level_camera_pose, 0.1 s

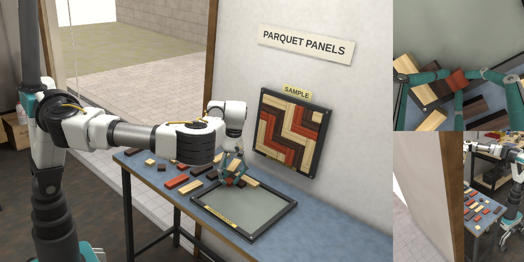R 162 764 1077, 0 100 0, -97 0 26, 33, tips 0 -24 200, 17 10 198, -21 13 200. Base. Camera 797, 2 46 89, 100 -5 0
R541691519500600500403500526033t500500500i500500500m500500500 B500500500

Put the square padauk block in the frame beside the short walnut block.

R541691519500600500403500526019m500499500
